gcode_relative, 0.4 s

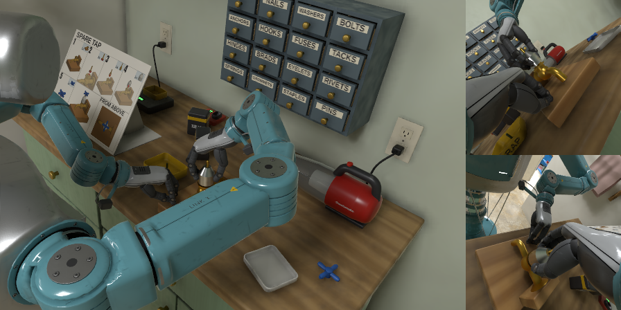R 519 -62 134, 0 -1 -100, -42 91 -1, 32, tips 15 24 124, 24 71 125, 6 71 125. L 462 8 49, 42 -24 -87, -75 45 -49, 0, tips 15 -49 121, 24 -51 126, 6 -51 125. Base. Camera -94 -546 713, 69 47 -55, 61 -78 11

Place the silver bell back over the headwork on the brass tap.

T1 G91 G1 X-0.7 Y0.2 Z0.0 A0.4 B0.0 C-41.7 S16.8
